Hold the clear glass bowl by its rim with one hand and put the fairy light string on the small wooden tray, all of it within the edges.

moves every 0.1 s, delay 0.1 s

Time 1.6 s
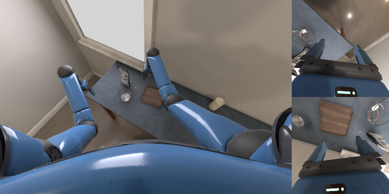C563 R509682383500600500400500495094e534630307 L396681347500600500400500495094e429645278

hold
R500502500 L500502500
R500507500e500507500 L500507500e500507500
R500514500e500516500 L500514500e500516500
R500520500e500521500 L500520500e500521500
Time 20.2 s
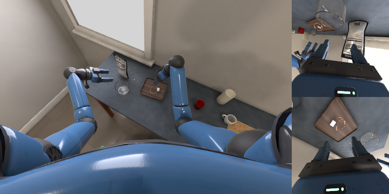C563 R521668368472594520423491437070e548646284 L438666377573557539451503587070e428644282

hold
hold
hold
hold
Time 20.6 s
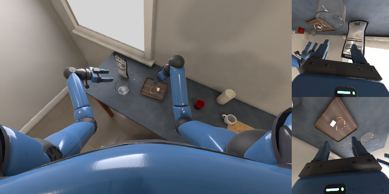C563 R521667368472594520423491437070e548646284 L438666377573557539451503587070e428644282

hold
hold
hold
hold
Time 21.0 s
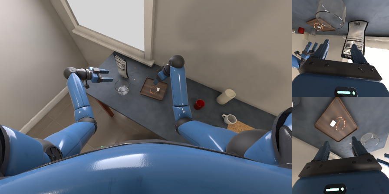C563 R521667368472594520423491437070e548646284 L438666377573557539451503587070e428644282

done
